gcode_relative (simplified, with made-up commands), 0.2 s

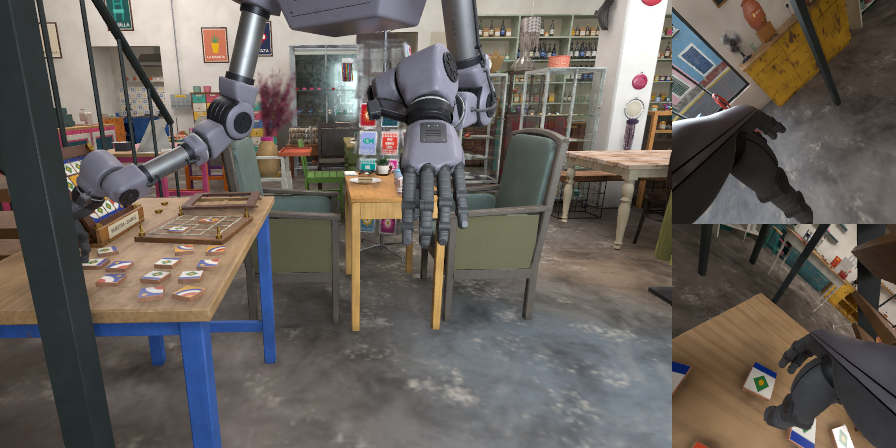R 453 -462 831, -1 -1 -100, 66 -75 0, 57, tips 15 11 124, 24 83 125, 5 83 125, -11 40 66, -27 38 59. L 280 320 1005, 0 0 -100, -86 -50 0, 96, tips 15 12 123, 26 -105 124, 5 -106 125, -16 -106 122, -40 -102 103. Base. Camera 783 589 1162, -75 -61 -27, -63 78 -1

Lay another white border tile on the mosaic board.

T1 G91 G1 X17.3 Y4.4 Z-14.0 A0.2 B0.0 C4.7 S57.3
